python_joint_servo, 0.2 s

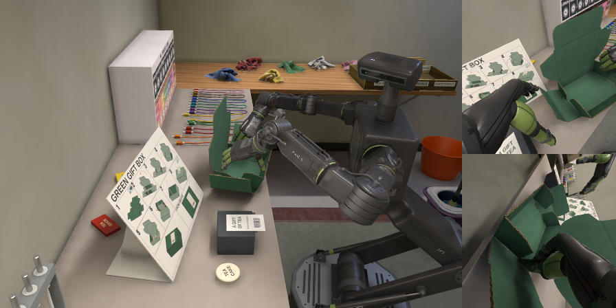R joints 73 45 -62 104 83 -62 -45, 528 -112 64, 49 -1 -87, 1 100 -1, 0, tips 16 40 124, 20 53 126, 5 53 126, -11 40 117, -28 49 110. L joints 133 70 -112 114 101 -59 44, 456 236 188, -1 -34 -94, -99 13 -4, 96, tips 15 12 123, 21 -106 124, 4 -106 125, -13 -107 122, -28 -104 102. Torso joints 239. Base. Camera 295 1264 804, 17 -86 -49, -98 -21 2
right.servo_j([1.266, 0.789, -1.078, 1.820, 1.449, -1.089, -0.788])
right.gripper.move(0.000)
right.move_thumb(0.016, 0.040, 0.124)
right.move_index(0.020, 0.053, 0.126)
right.move_middle(0.005, 0.053, 0.126)
right.move_ring(-0.011, 0.040, 0.117)
right.move_little(-0.028, 0.049, 0.110)
left.servo_j([2.328, 1.227, -1.959, 1.992, 1.756, -1.033, 0.766])
left.gripper.move(0.096)
left.move_thumb(0.015, 0.012, 0.123)
left.move_index(0.021, -0.106, 0.124)
left.move_middle(0.004, -0.106, 0.125)
left.move_ring(-0.013, -0.107, 0.122)
left.move_little(-0.028, -0.104, 0.102)
torso.move(0.239)
base.move(0.000, 0.000, 0.000)

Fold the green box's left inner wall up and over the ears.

right.servo_j([1.260, 0.781, -1.087, 1.801, 1.461, -1.099, -0.795])
right.move_thumb(0.016, 0.057, 0.118)
right.move_index(0.020, 0.042, 0.121)
right.move_middle(0.005, 0.044, 0.121)
right.move_ring(-0.014, 0.055, 0.125)
left.servo_j([2.238, 1.335, -1.975, 2.021, 1.762, -0.908, 0.756])
left.move_index(0.021, -0.106, 0.125)
